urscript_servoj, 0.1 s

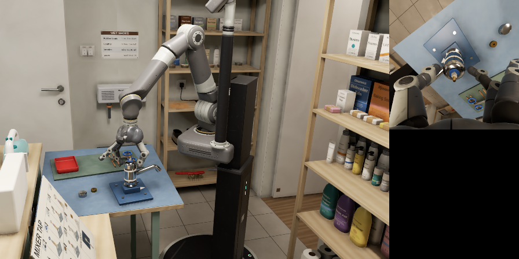R joints -66 16 -3 120 -13 51 41, 265 400 151, 2 1 -100, 99 14 2, 63, tips 0 -44 175, 30 123 159, 0 42 177, -30 125 157. Torso joints 773. Base. Camera -563 1661 834, 37 -87 -33, -91 -40 5
servoj([-1.1440, 0.2742, -0.0453, 2.0925, -0.2328, 0.8881, 0.7239])
rq_move(150)
set_thumb([0.000, -0.044, 0.175])
set_index([0.030, 0.123, 0.159])
set_middle([0.000, 0.042, 0.177])
set_ring([-0.030, 0.125, 0.157])
set_torso([0.773])
set_base([0.000, 0.000, 0.0000])

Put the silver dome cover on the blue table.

servoj([-1.1440, 0.2734, -0.0454, 2.0928, -0.2329, 0.8870, 0.7241])
rq_move(163)
set_thumb([0.000, -0.040, 0.176])
set_index([0.030, 0.125, 0.156])
set_middle([0.000, 0.038, 0.178])
set_base([0.000, 0.000, 0.0001])
